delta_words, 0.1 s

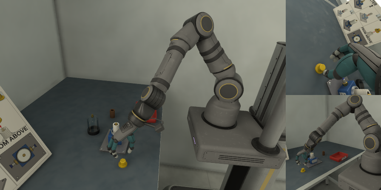R -45 464 467, 0 100 0, -92 0 -39, 35, tips 13 15 104, 18 63 106, 4 63 105. Base. Camera 1371, 2 46 89, 100 -5 0

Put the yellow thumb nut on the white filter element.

R right 2 down 10 near 1 close 7t500503500i499497500m500498500
